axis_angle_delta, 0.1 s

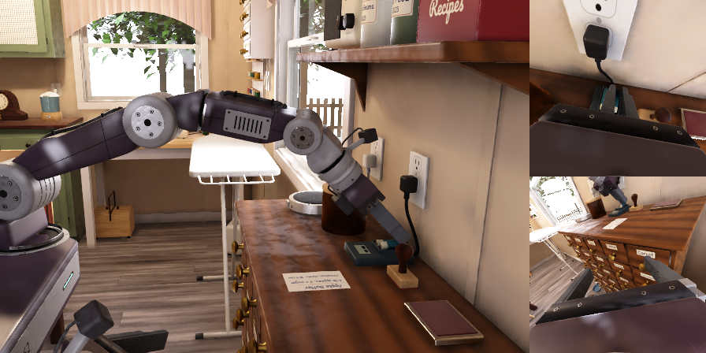R 379 -187 -8, 66 67 -34, 69 -72 -6, 110. L 750 59 49, 69 -3 -72, -5 -100 0, 12. Camera 403 -694 348, 13 96 -24, 99 -13 1

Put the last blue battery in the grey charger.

right position: 0.0 0.0 0.0; rotation: -0.61 -0.42 -0.67 0.1
left position: -0.1 0.0 -0.1; gripper: 1.6
